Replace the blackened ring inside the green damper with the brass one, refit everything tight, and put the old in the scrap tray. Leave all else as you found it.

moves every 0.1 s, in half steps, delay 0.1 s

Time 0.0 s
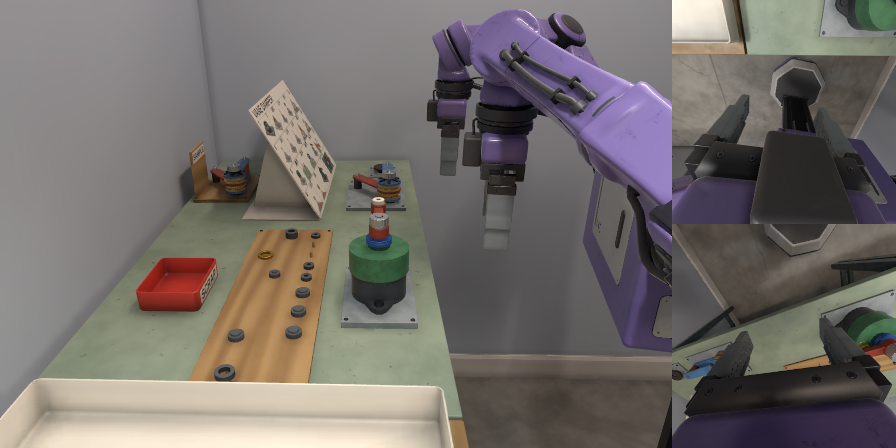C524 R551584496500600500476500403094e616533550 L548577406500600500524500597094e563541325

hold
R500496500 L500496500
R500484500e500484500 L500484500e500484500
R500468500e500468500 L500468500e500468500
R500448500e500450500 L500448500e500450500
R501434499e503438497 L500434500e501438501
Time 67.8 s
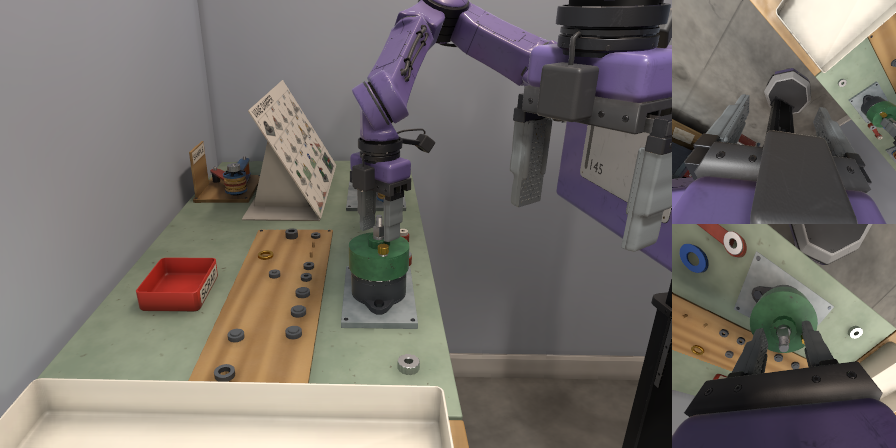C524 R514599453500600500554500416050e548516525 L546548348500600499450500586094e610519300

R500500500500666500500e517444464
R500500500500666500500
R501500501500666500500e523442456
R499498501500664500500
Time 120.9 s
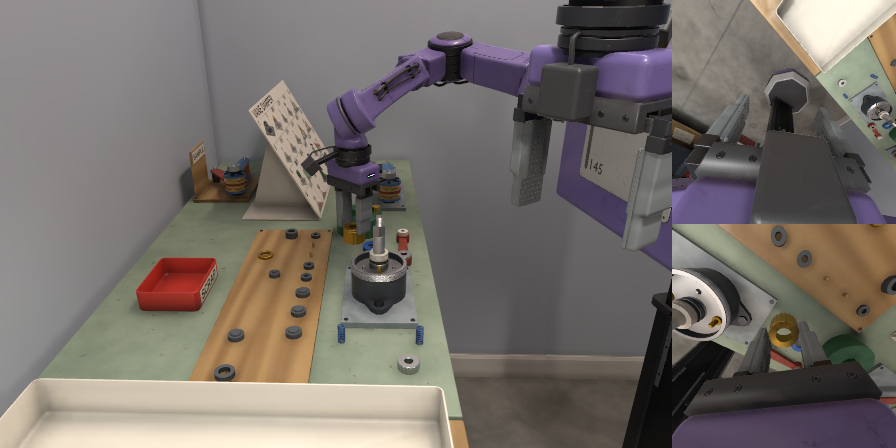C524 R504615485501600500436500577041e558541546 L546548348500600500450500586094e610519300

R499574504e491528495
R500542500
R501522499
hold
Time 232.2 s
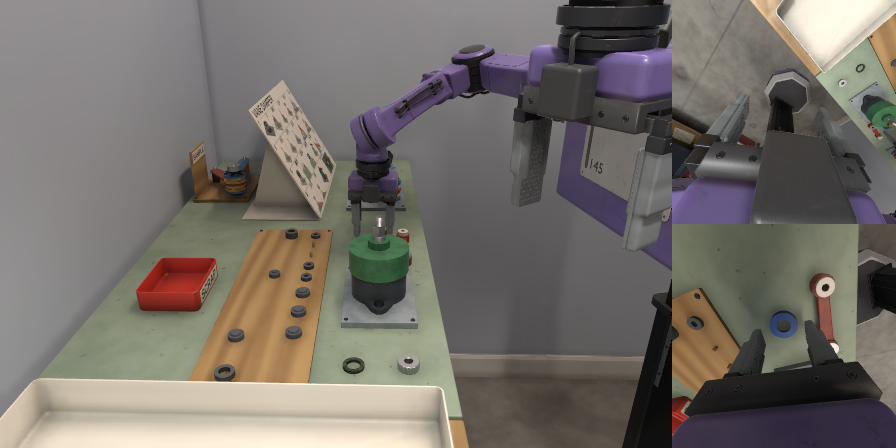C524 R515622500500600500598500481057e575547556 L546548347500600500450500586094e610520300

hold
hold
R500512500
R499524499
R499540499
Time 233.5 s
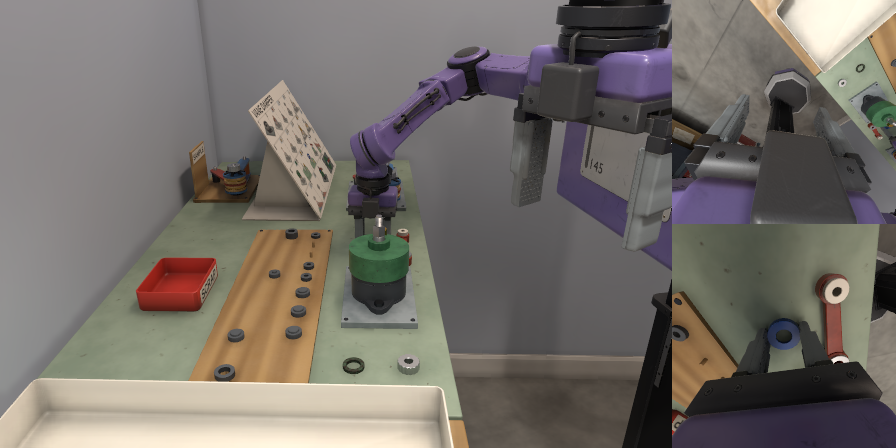C524 R515630500500600500598500481043e573548555 L546548348500600499450500586094e610520300

R500498500
R500486500
R500468497
R501432482500496500500
R500400462500490500500e493488499
R501376432500482500500
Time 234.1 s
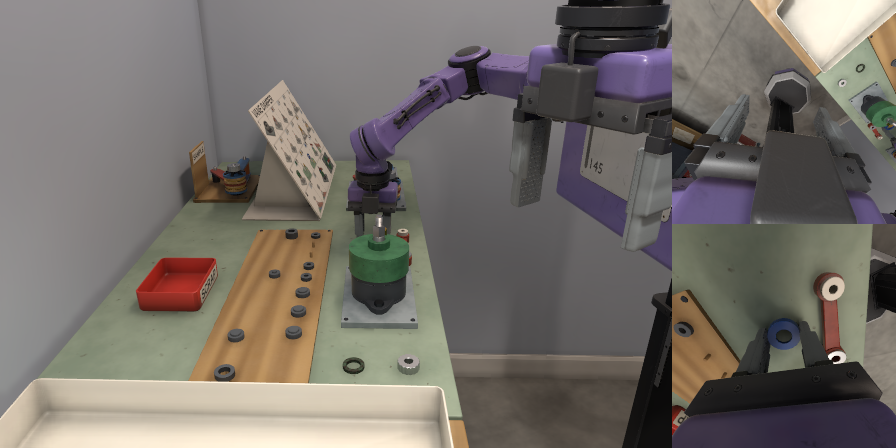C524 R515624499500600500598500482043e573547555 L546548348500600499450500586094e610520300

R500366409500476500500
R501366388500472500500
R501368377500468500500
R501376368500466500500
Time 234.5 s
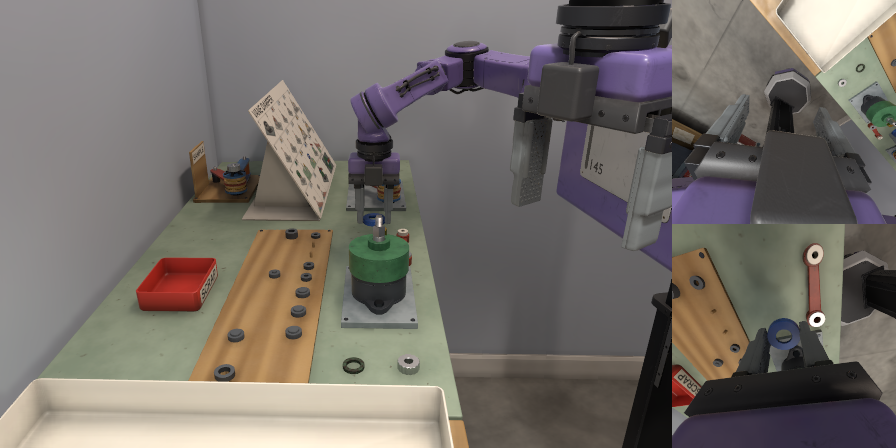C524 R514604486500600500600500494043e565541550 L546548348500600499450500586094e610520300

R501388363500464500500e412438419
R501416366500464500500e416448412
R502448373500468500500e424464414
R503484398499474499500e442480428
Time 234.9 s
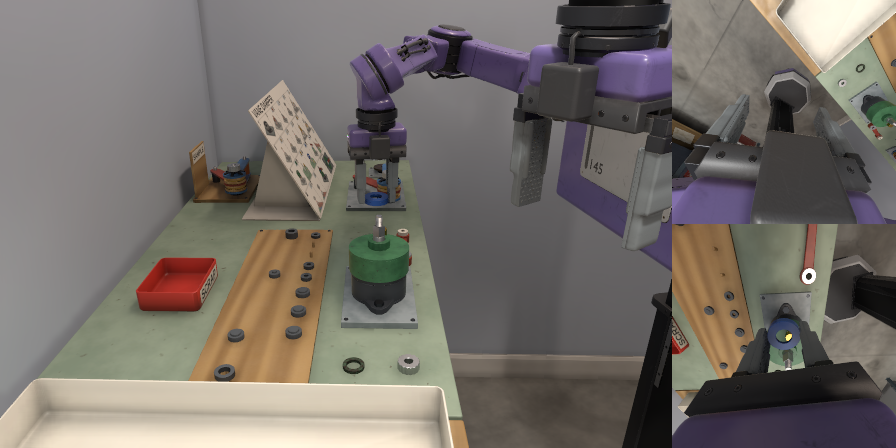C524 R514589468500600500599500510043e555534541 L546548348500600499450501586094e610520300

R502506425499480499500
R502514455
R501510476
hold
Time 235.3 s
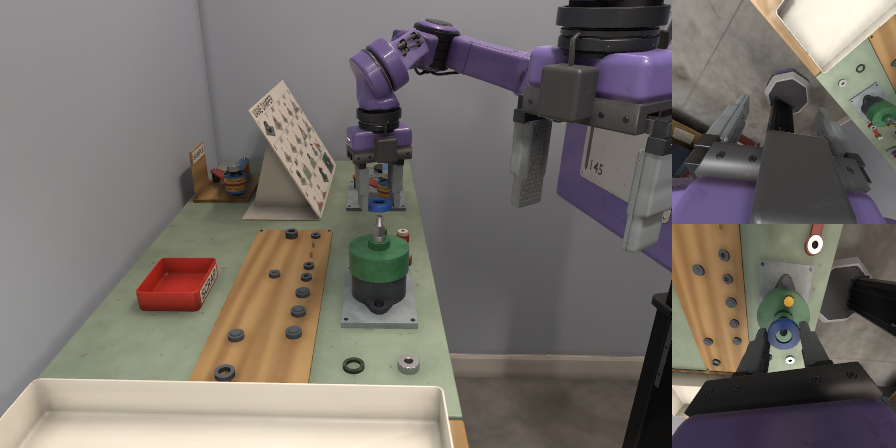C524 R514588454500600500597499522043e547532532 L546548347500600499450500586094e610520300

hold
hold
hold
R500508500
R499518501
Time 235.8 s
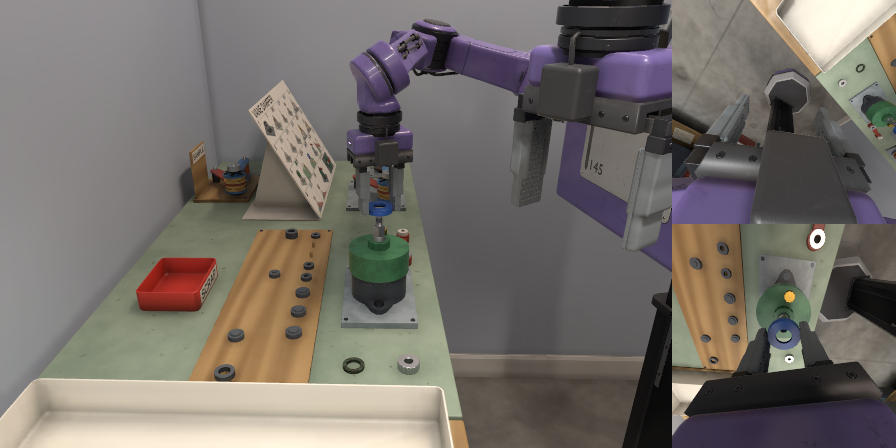C524 R514588453500600500597500523043e546532531 L546548348500600499450500586094e610520300

R499538501
R499556501
R500566500
R500566500e494534503
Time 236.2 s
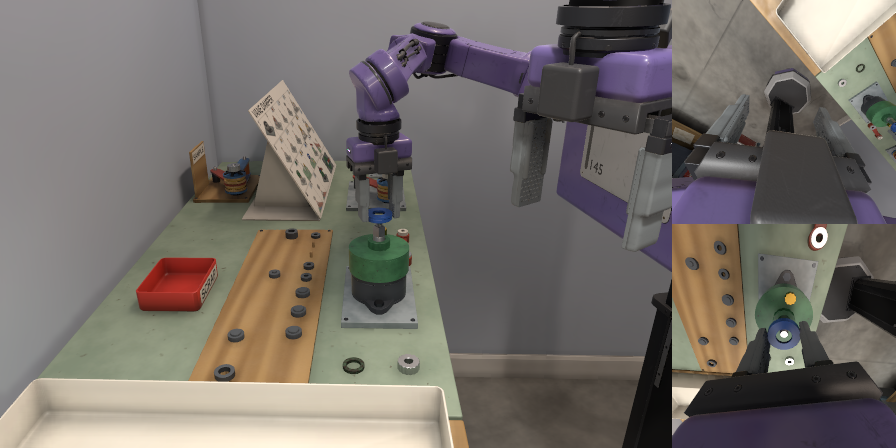C524 R514594453500600500597500523043e545534531 L546548348500600499450500586094e610520300

R500552500
R500536500
R500524500
R501524499
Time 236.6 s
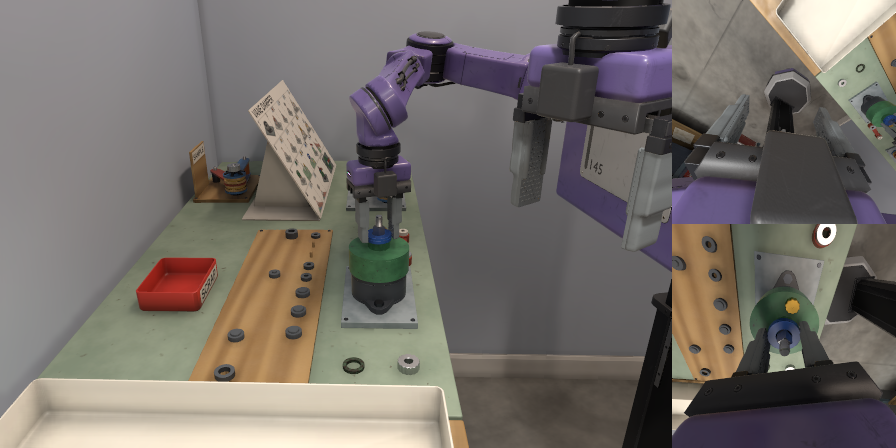C524 R514601453500600500597500523043e545538531 L546548348500600499450500586094e610520300

R501528499
R501532499500500500500
R503532500
R503532500
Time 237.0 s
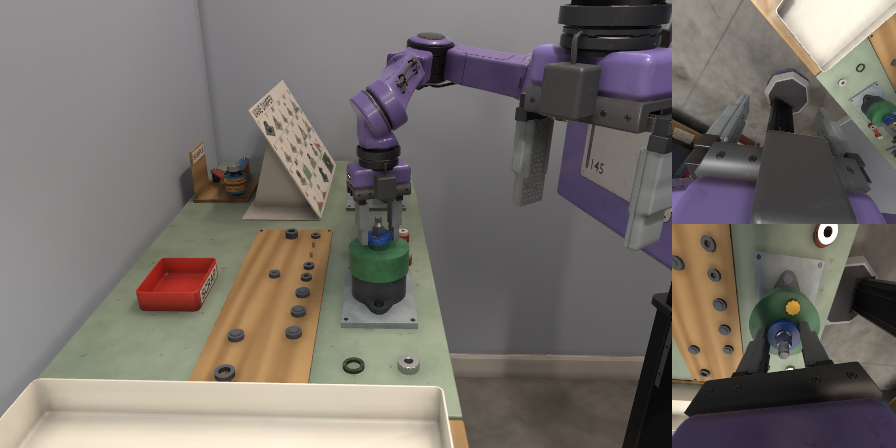C524 R514603453500600500597500523044e544539531 L546548348500600499450500586094e610520300

hold
hold
hold
R500510503
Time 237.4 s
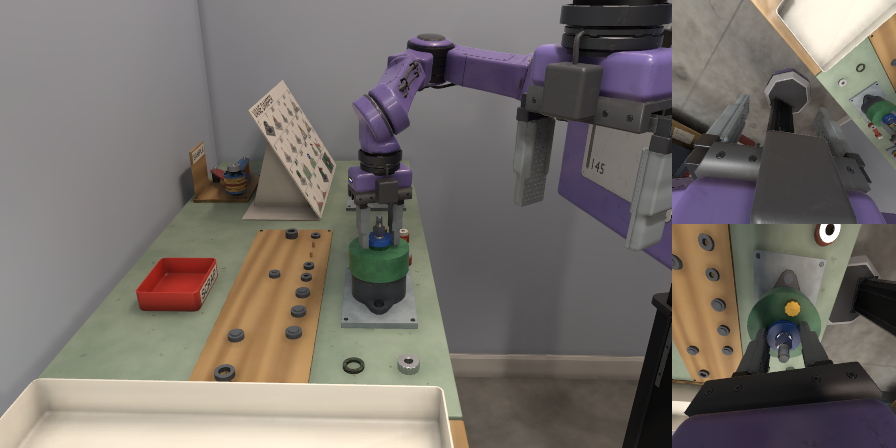C524 R514603453499600500597501523043e544539531 L547548347500600499450500586094e610520300

R500498500
R500494500
hold
hold
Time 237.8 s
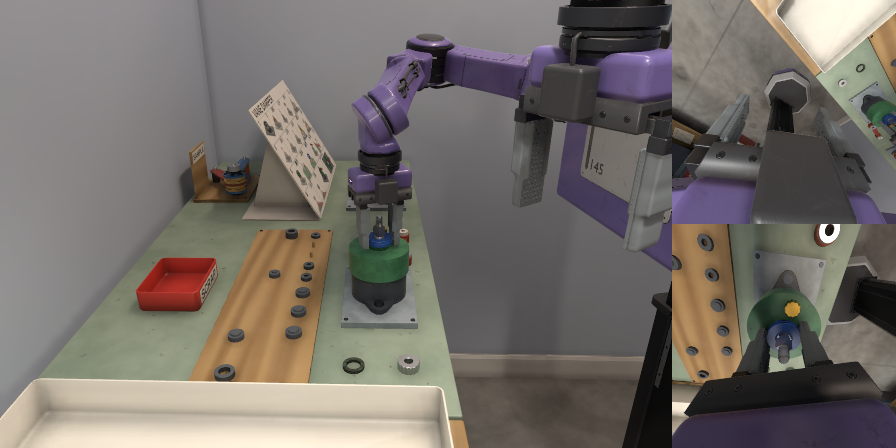C524 R514604453500600500597500523043e544538531 L546548347500600500450500586094e610520300

hold
hold
R500494500500500500514
hold
hold
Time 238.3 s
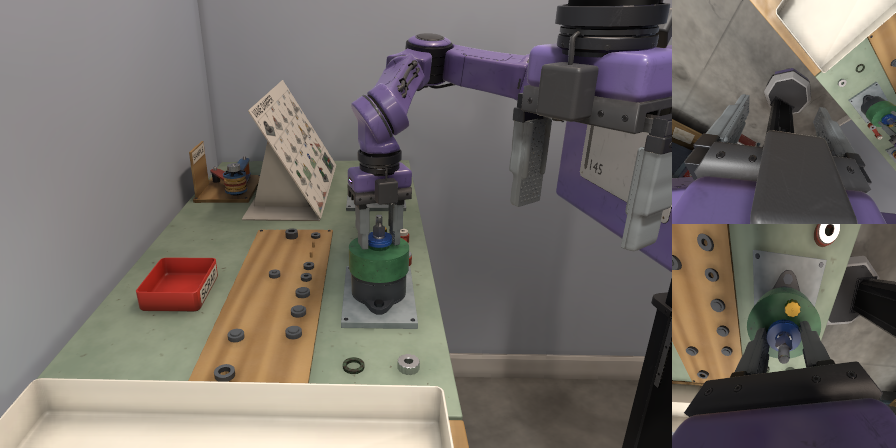C524 R514603453499600500597501523057e544538531 L546548348500600499450500586094e610520300

hold
R500492500
R500476500
R502448504e507484507
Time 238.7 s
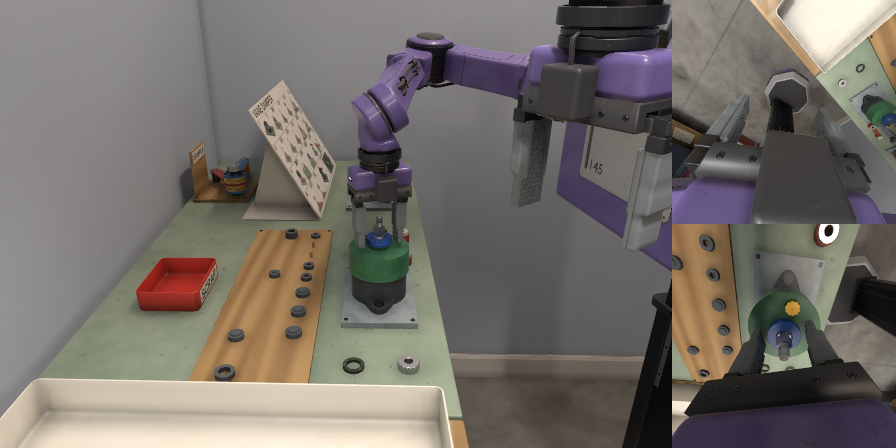C524 R514602453500600500597500523057e545537531 L546548348500600499450500586094e610520300

R506414511500504500500e514468511
R515402534500510500489
R529412566500520500500
R544458599501530499500
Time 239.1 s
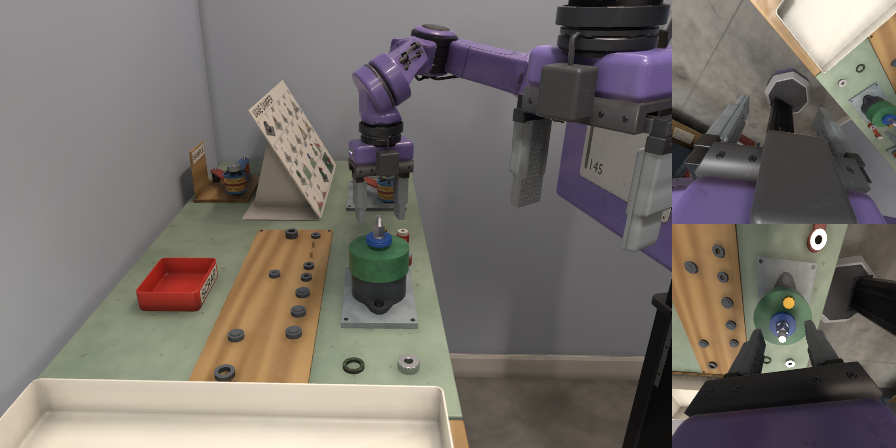C524 R516589456499600500598501519046e548533534 L546548347500600500450500586094e610520300

R556518624501538499500
R559574633500540497500
R557620626500538497500
R547640602500532497500
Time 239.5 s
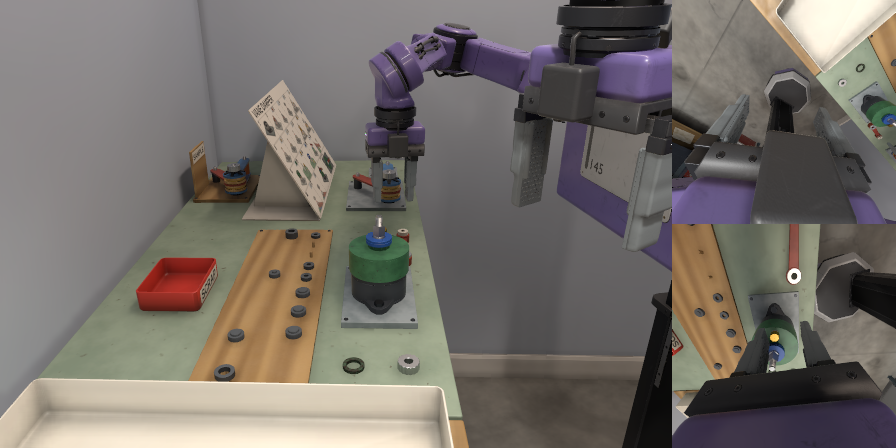C524 R524595475500600499600500500046e564538549 L546548348500600500450500586094e610520300

R536642570501524499500
R522622540e536546523 Le500500500
R512594519
R506564508
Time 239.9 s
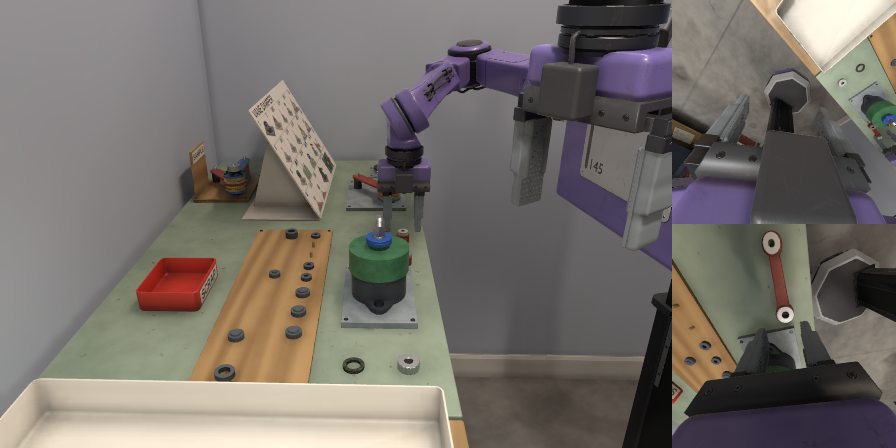C524 R528615484500600500599500490046e572546554 L546548348500600500450500586094e610520300

R502536504
R501518501
hold
hold
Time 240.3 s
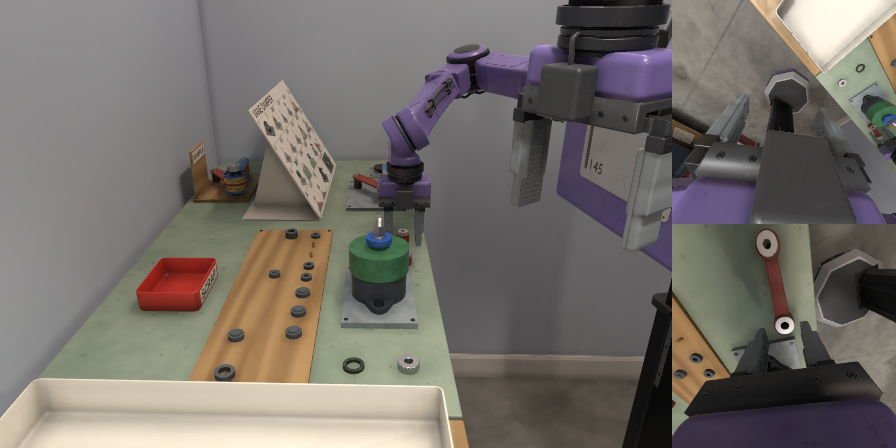C524 R529619485500600500599500489046e572547554 L546548348500600499450500586094e610520300

hold
R500516500
R500534500
R500554500
R500560500
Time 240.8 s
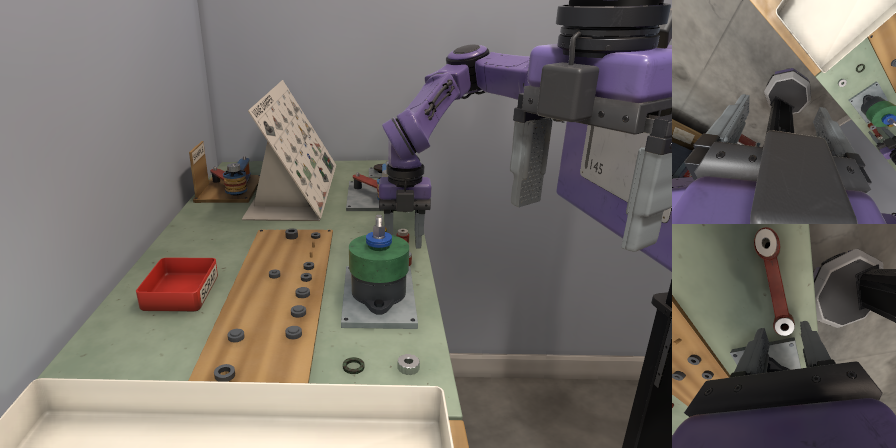C524 R529622484500600500599500489046e571547554 L546548348500600499450500586094e610520300

R500550500
R500534500
hold
R500508500500502500477
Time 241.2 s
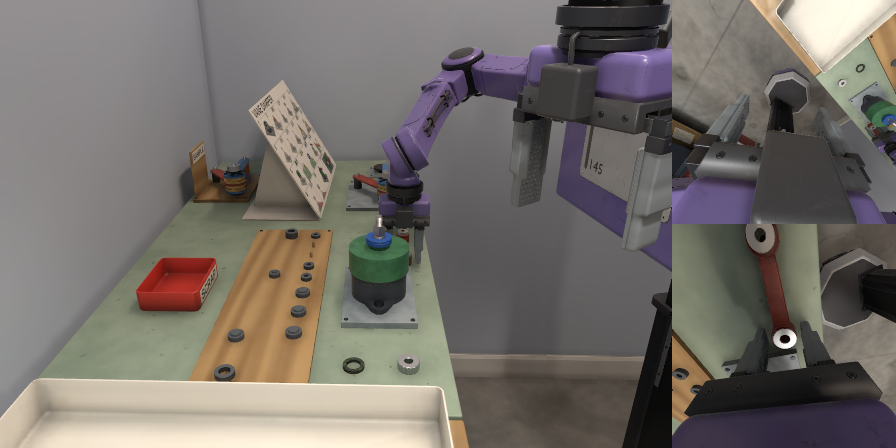C524 R528629484500600500599500489046e569549553 L546548348500600499450500586094e610520300

hold
hold
hold
R500498500
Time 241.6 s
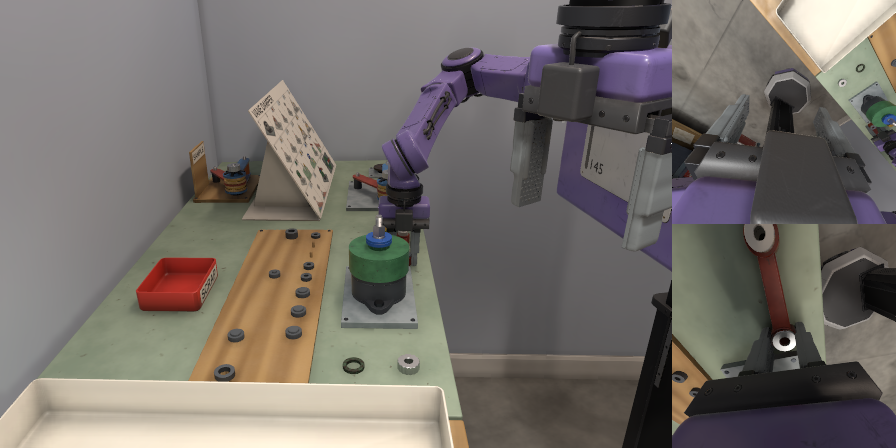C524 R528630484500600500599500489032e569549553 L546548348500600499450500586094e610520300

R500488500
R500470500
R500436500500498500500
R498402496501496501500
R494372480500486500500
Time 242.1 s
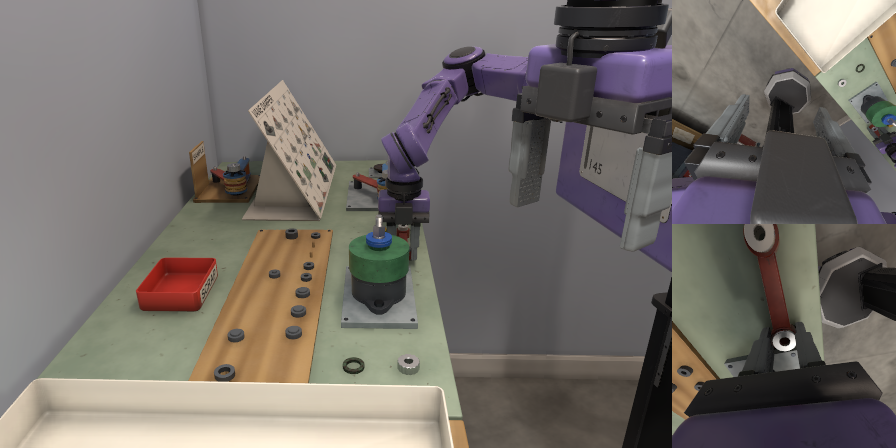C524 R528625484500600500599500489032e570548554 L546548348500600499450500586094e610520300

R485356461500474500500
R471352437500456500500e447454466
R461358416501440501500
R455370397501426501500
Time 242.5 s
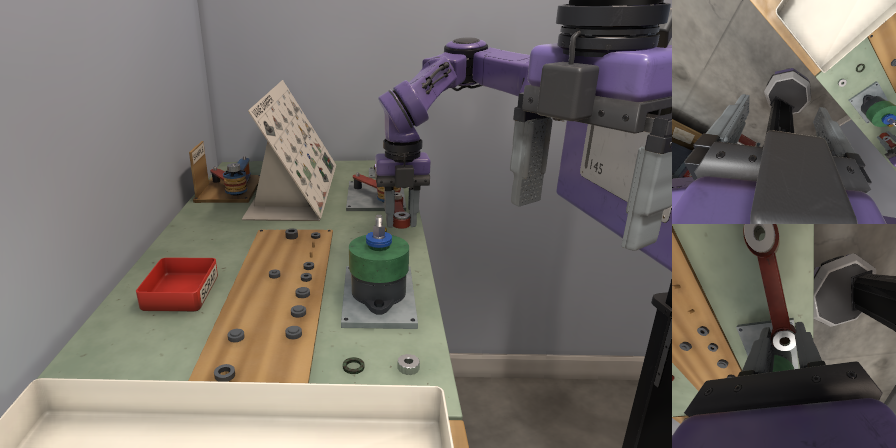C524 R526604479500600499600500502032e569543553 L546548348500600499450501586094e610520300

R450386384500420500500
R453416387500420500500
R458448396500428500500e421474412
R468482420500444500500
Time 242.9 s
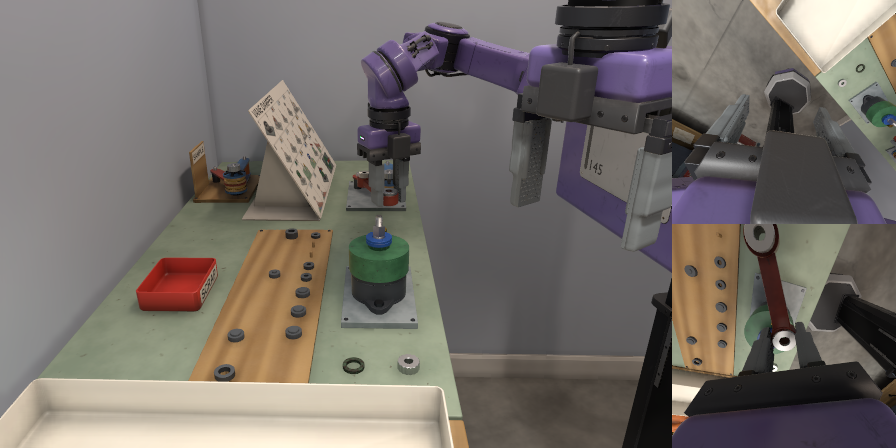C524 R518588463501600500591500542032e554534541 L546548347500600499450501586094e610520300

R476504444499460501500
R485512466
R491510483500488503500
hold
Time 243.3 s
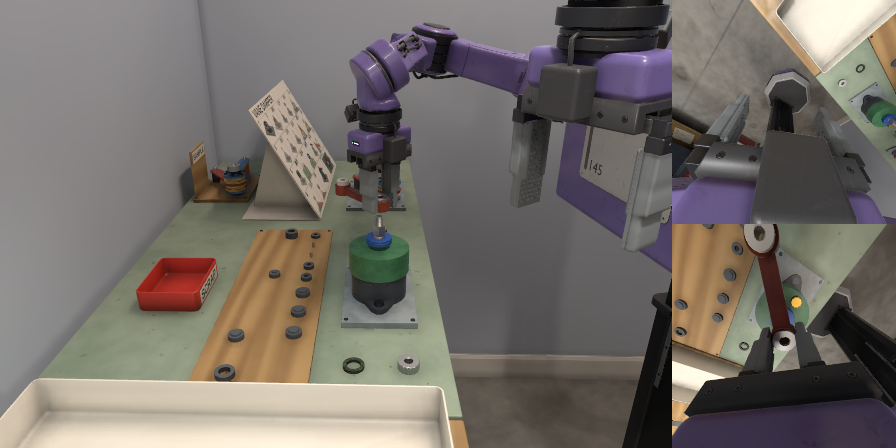C524 R514588453501600500579500561032e546533532 L546548347500600499450500586094e610520300

hold
hold
hold
R501504501500496500500
R501510501500494500500
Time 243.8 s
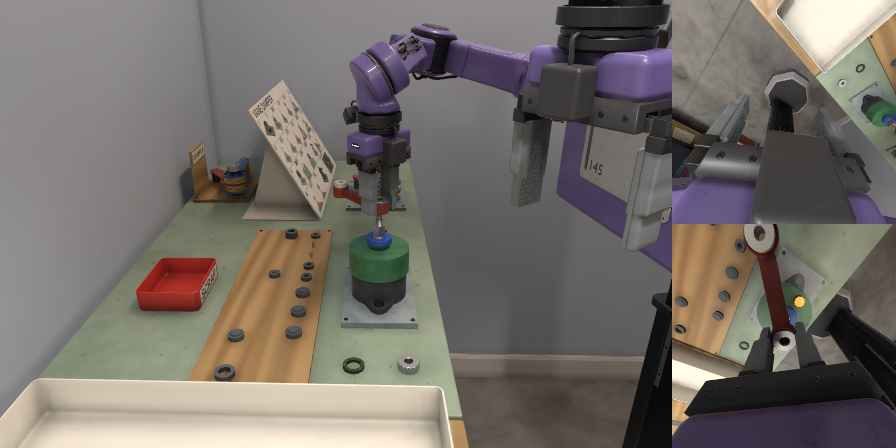C524 R514588453500600500578500562032e546534531 L546548348500600499450500586094e610520300

R501522501
R501530501501496501500
R501530501
R501526501
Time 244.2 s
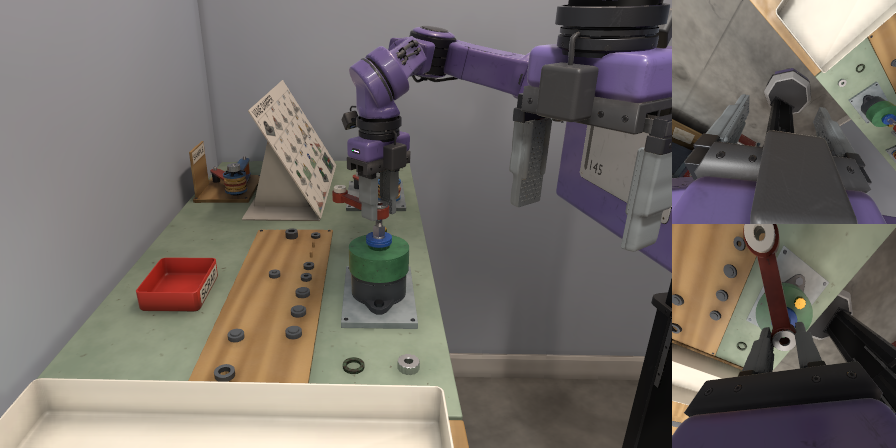C524 R514592453500600500577500564032e545535531 L546548348500600499450500586094e610520300

R503520500501502501500
R501514499500506500500
R500512500500508500500
R500512500500508500500
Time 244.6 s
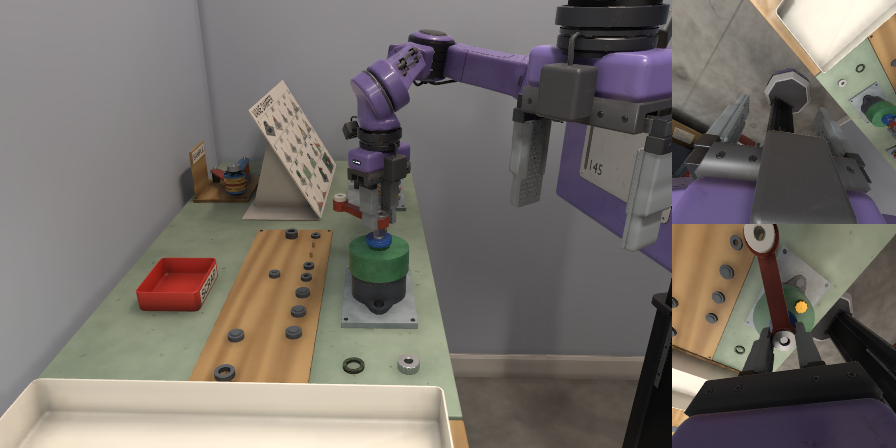C524 R514595453500600500578500563032e545537531 L546548348500600499450500586094e610520300

R500518500501504501500
R501520501501498501500
R501518501e497516500
R500514500
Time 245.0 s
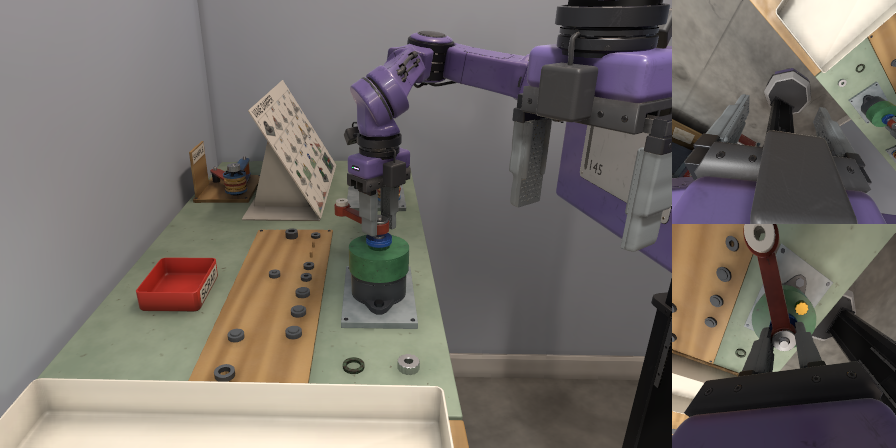C524 R514598453500600500579500562032e545538531 L546548348500600499450500586094e610520300

R500506500
hold
hold
hold
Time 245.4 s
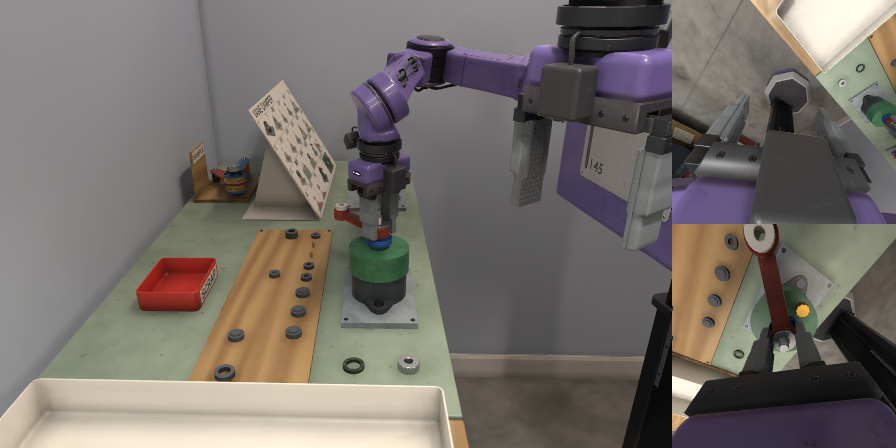C524 R514599453500600500578500563032e545539531 L546548348500600499450500586094e610520300

R500504500500500500514
hold
hold
hold
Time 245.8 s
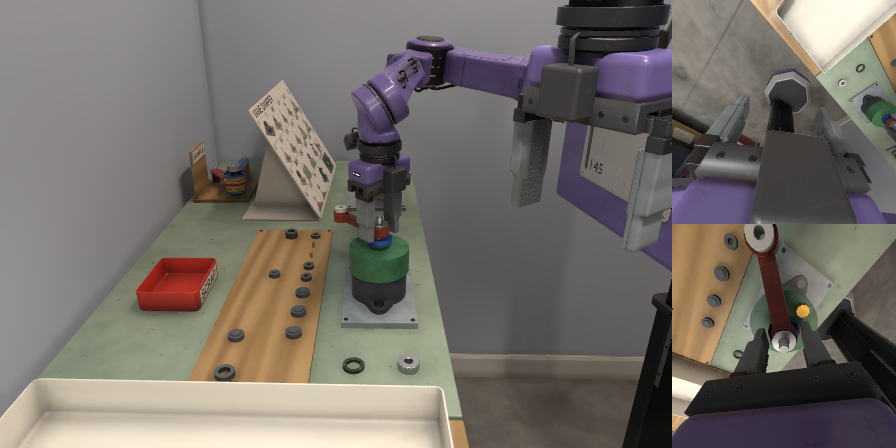C524 R514600453500600500578500563046e545539531 L546548348500600500450500586094e610520300

R500498500
R501486501
R500468500
R500444500
R500426497500498500500
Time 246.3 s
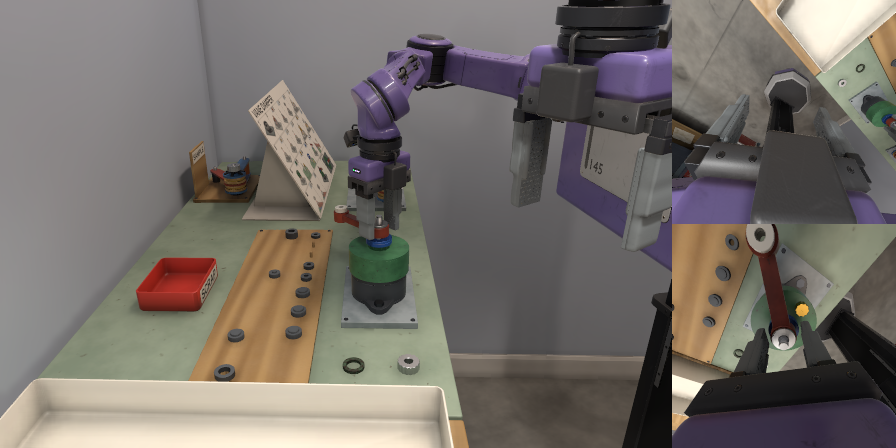C524 R514597453500600500578500563046e545538531 L546548348500600499450500586094e610520300

R504430484500490500500
R506448467500476500500
R511472433500452500500e469494448
R516492402500430500500e454506421
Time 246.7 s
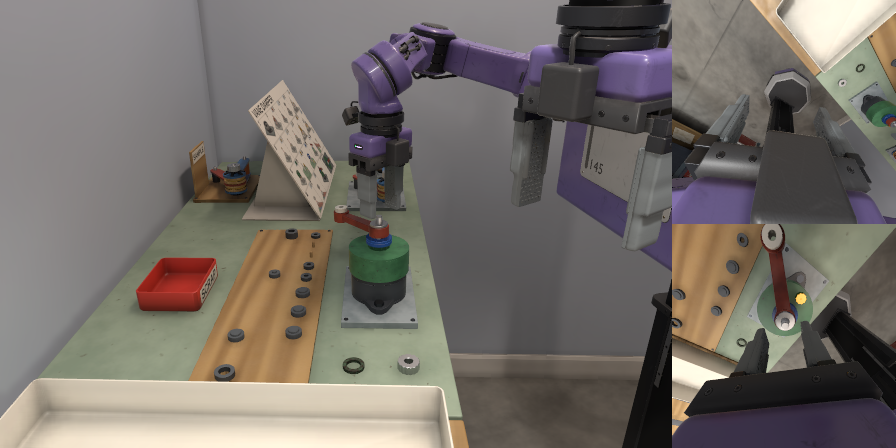C524 R515587449499600500572500570046e544533528 L546548348500600499450500586094e610520300

R521518374500410500500e442526393
R523542357500398500500e442544381
R526572354499396499500e447566375
R525598358499400499500e457586374
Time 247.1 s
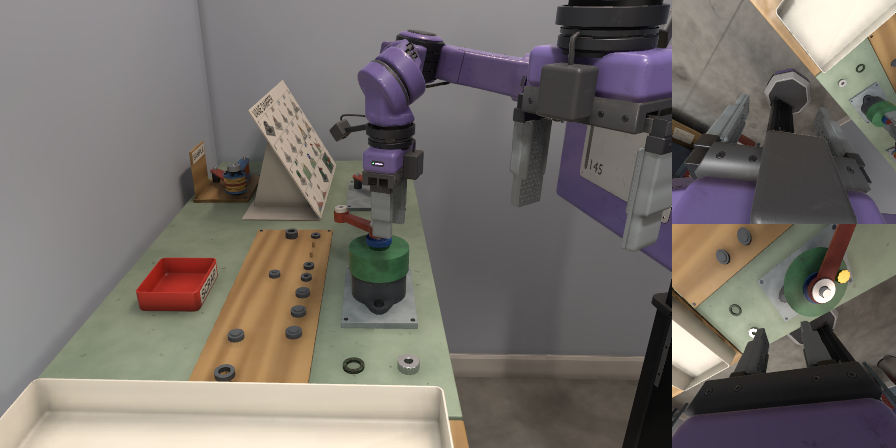C524 R517590432500600501537499593046e537535516 L546548348500600499450500586094e610520300

R522618369497406500500e471598379
R519628381497414500500e484602389
R519624402499430501500e496596408
R514610425499446501500
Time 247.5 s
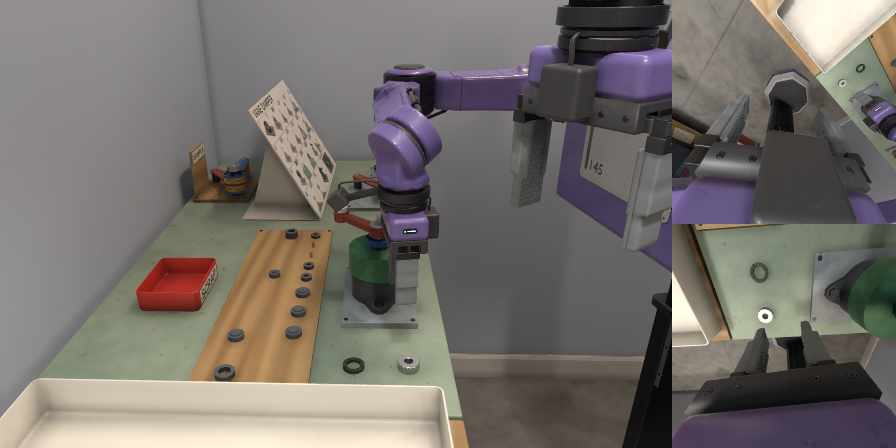C524 R520609411501600501484499599046e531552494 L546548347500600499450500586094e610520300

R509586453499466501500
R505562477
R501538493
hold
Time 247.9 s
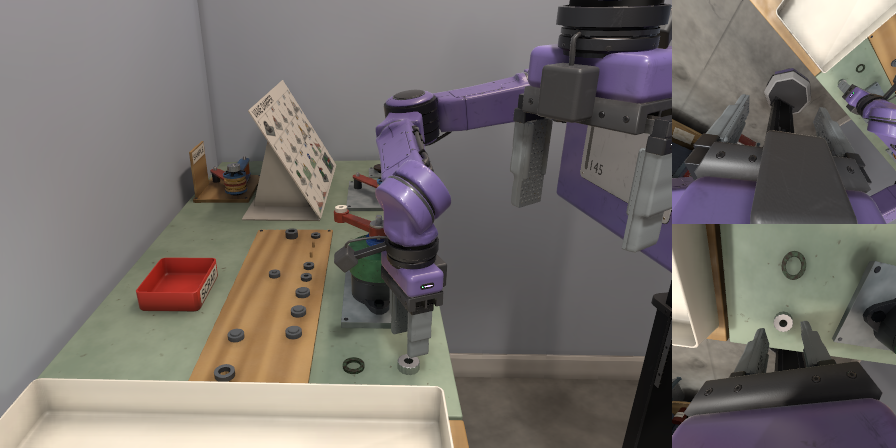C524 R521620405501600501470500595046e531559488 L546548347500600499450500586094e610520300

R500510500
hold
hold
R500500500
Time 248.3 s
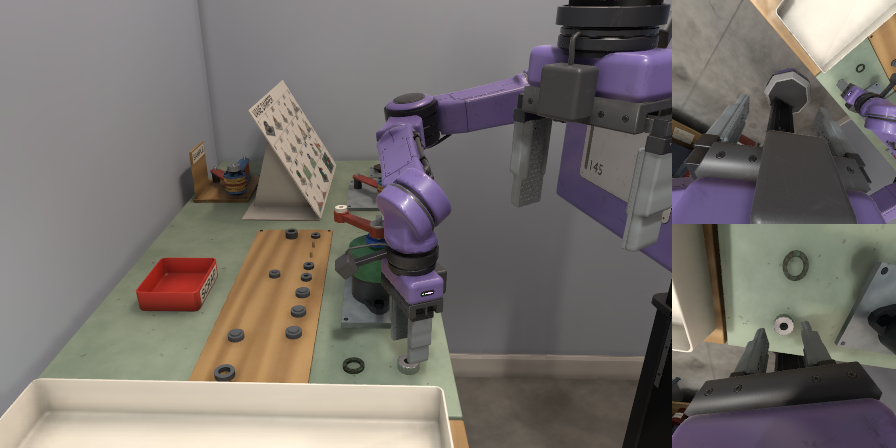C524 R521622405500600500469500595046e532560488 L546548348500600499450500586094e610520300

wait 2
R499512501
R500526500
R500542500e506526500
R500548500e507532498
R500540500
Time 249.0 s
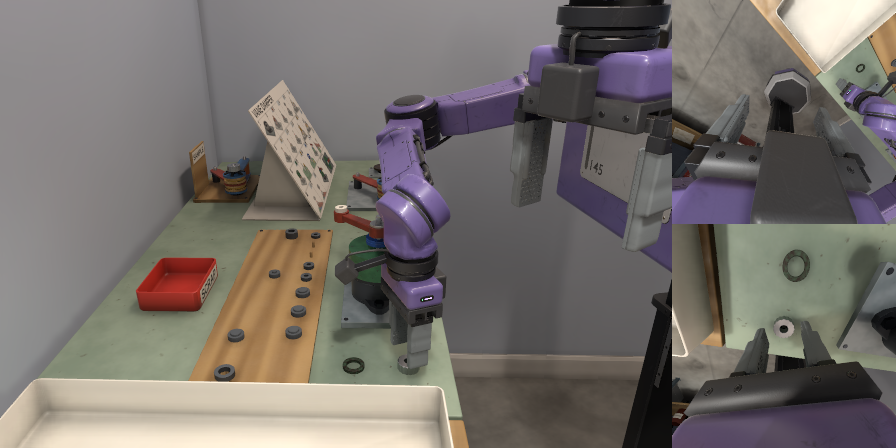C524 R521625405500600500469500595046e532563487 L546548347500600500450500586094e610520300

R499526501
hold
R500504500499500501475
hold
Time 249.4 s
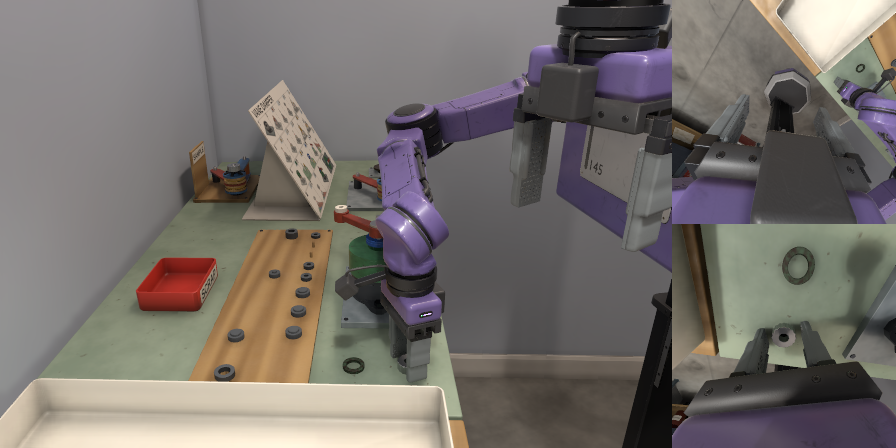C524 R521630405500600500469500595046e533565487 L546548347500600499450500586094e610520300

hold
R500500500500500500500
R500498500
R501486501
R500466506500496500500
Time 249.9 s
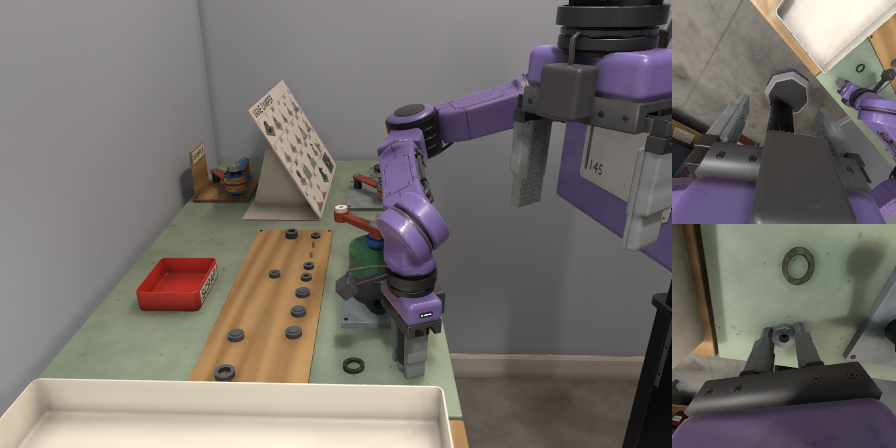C524 R521630405500600500470500595031e533565487 L546548347500600500450500586094e610520300

R498428520500486500500e492464523
R491396541500470500500e491450544
R489372570500450500500e493440571
R484362595500434500500e500440591
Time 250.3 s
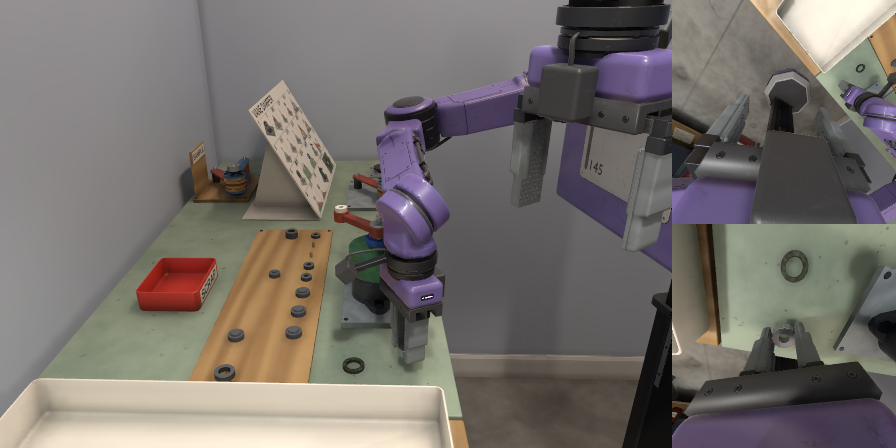C524 R521619408500600500462500592031e531559493 L546548347500600500450500586094e610520300

R482360615501420499500e508446607
R481362628501410499500
R480372638501402499500
R477388643503396500500
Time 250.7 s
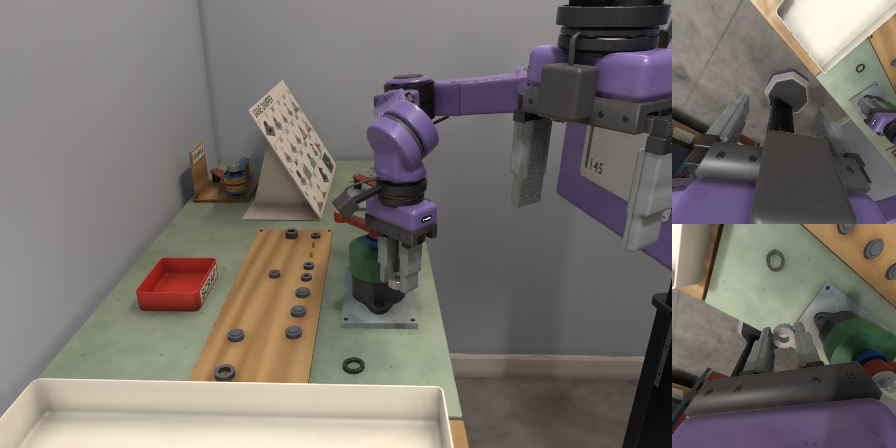C524 R518599424500600499428500570031e534551509 L546548348500600500450500586094e610520300

R478424642503398500500e542494609
R481462631503406500500
R484494607501426499500
R488508577501446499500
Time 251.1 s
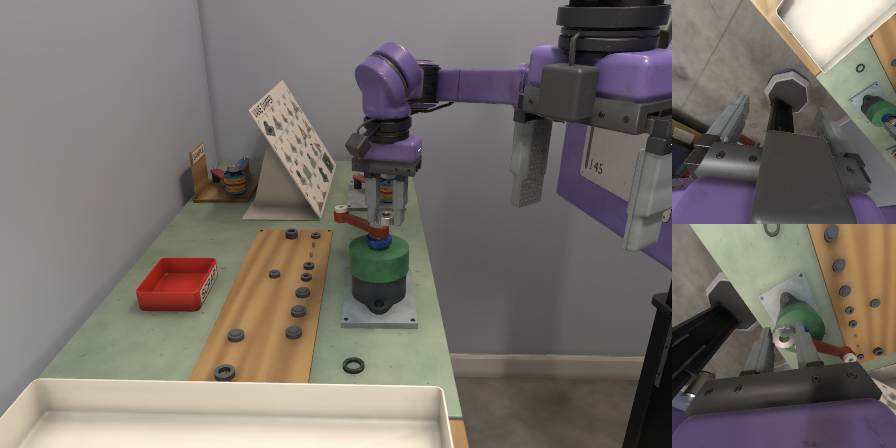C524 R516587443499600500405500531031e539550522 L546548348500600500450500586094e610520300

R491510547501466499500
R496506524
R497504511
hold
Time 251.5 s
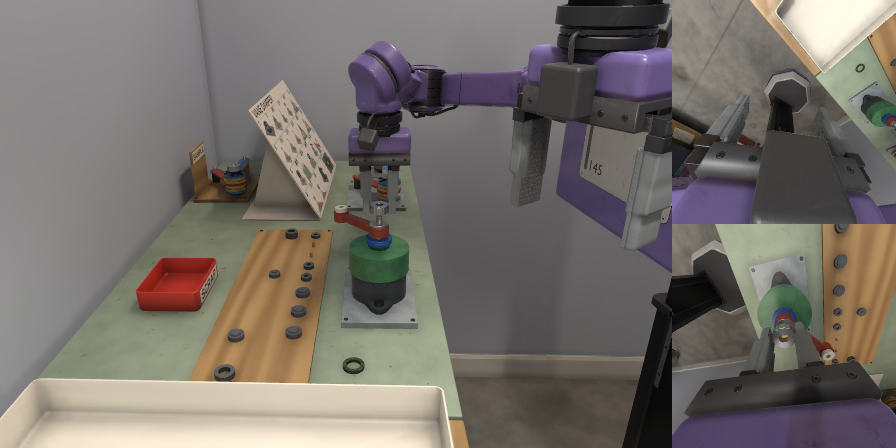C524 R514588453500600500400500506031e543553529 L546548348500600500450500586094e610520300

hold
hold
hold
hold
R501502499
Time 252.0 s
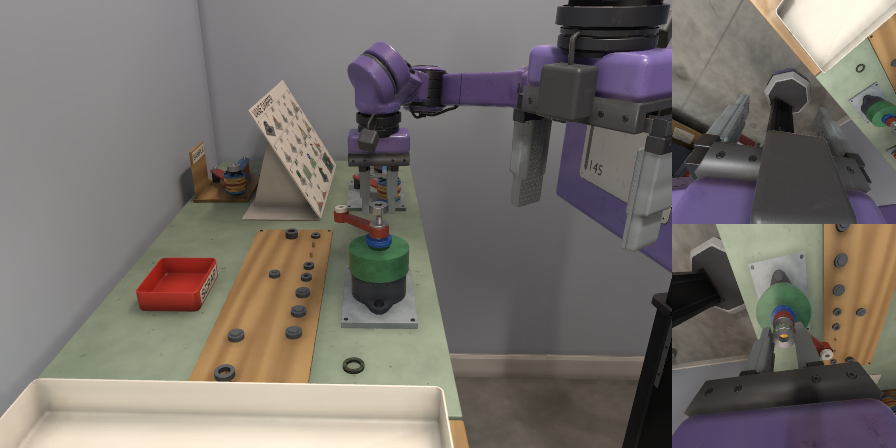C524 R514589453500600500400500506031e543553529 L546548348500600499450500586094e610520300

R503506497
R503514497
R501518499
R501520499500498500500
R500516500
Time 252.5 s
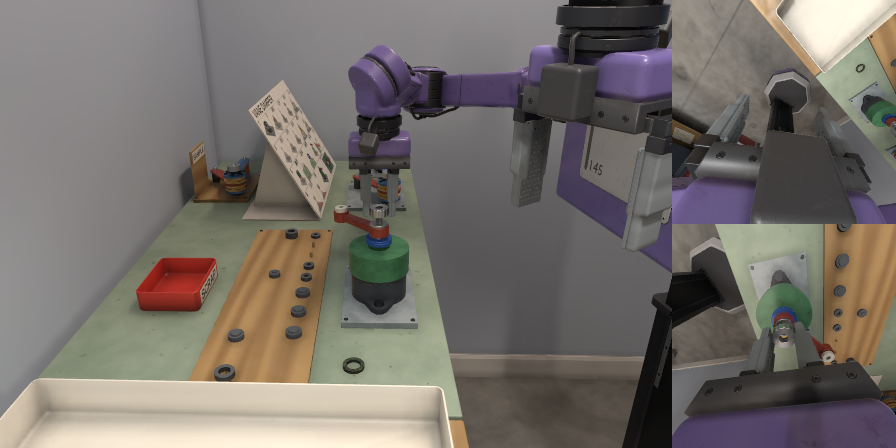C524 R514590453500600500400500506031e543554529 L546548348500600499450500586094e610520300

R500510500
R501506501500506500500
R501504501500532500500
R500504500500566500500e502490504
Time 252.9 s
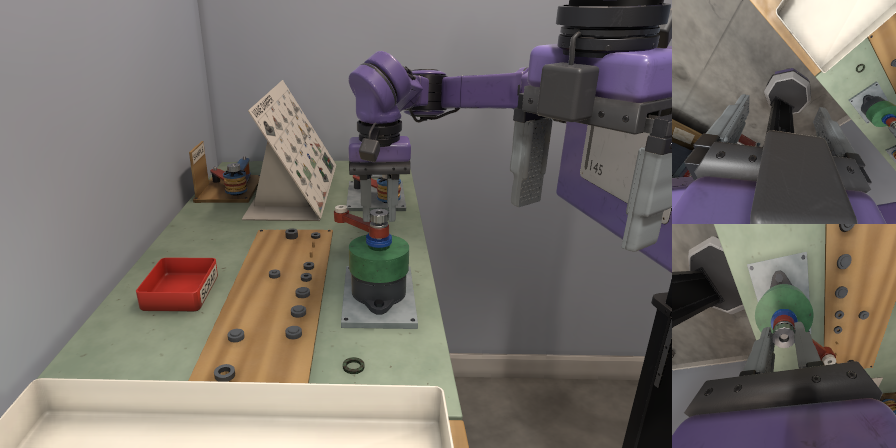C524 R514592453500600500400500505031e543555529 L546548347500600499450500586094e610520300

R500504500500606500500
R500504500500638500500
R500504500500658500500e503462508
R500504500500668500500
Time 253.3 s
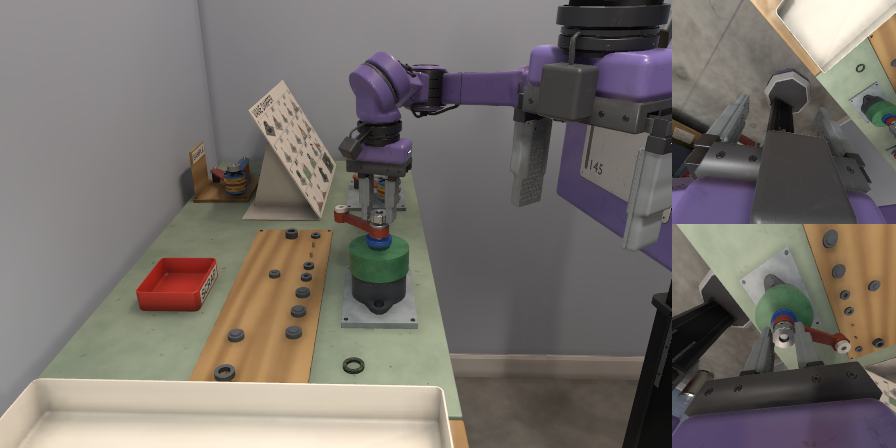C524 R514592453500600500417500555031e544550530 L546548348500600499450500586094e610520300

R501504501500672500500e504466507
R501504501500672500500
R501504501500672500500
R501504501500672500500e504460501
